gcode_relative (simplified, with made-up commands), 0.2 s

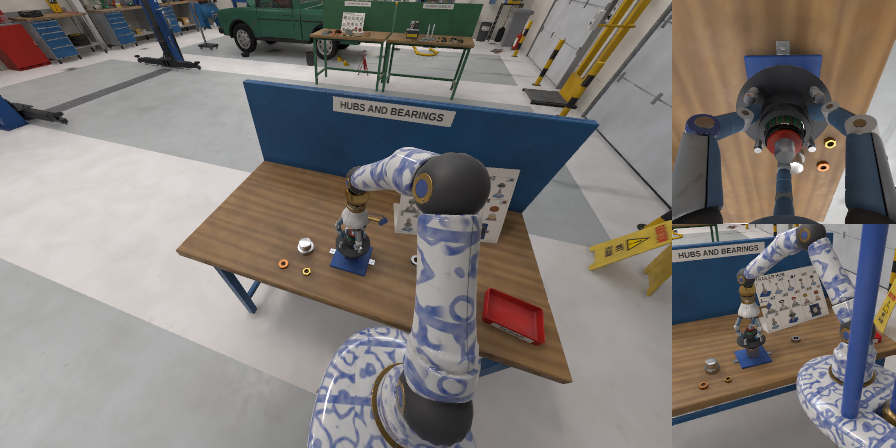R 522 125 128, -1 0 -100, -70 72 1, 58, tips 0 -36 146, 32 19 146, -33 19 146. Base. Camera 21 157 759, 66 4 -75, 6 -100 0

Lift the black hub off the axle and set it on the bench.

G91 G1 X0.2 Y0.1 Z20.4 A0.0 B0.0 C0.0 S43.1
